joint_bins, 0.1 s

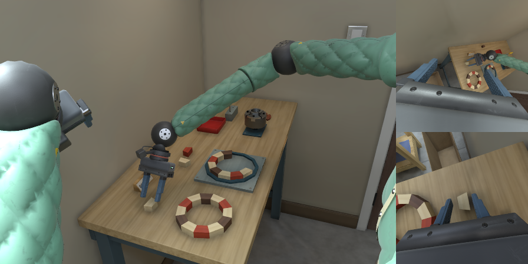R joints 78 37 -105 89 -69 44 -56, 807 -57 870, -4 57 -82, 100 7 0, 46. L joints 38 43 -11 128 -113 90 32, 711 257 1270, 57 -49 -66, -39 -87 31, 110. Torso joints 788. Base. Camera 227 547 1539, 47 -75 -47, -86 -51 -5

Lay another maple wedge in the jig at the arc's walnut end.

126 127 128 126 128 128 126 106 128 128 128 128 128 128 128 255 128 128 128 128
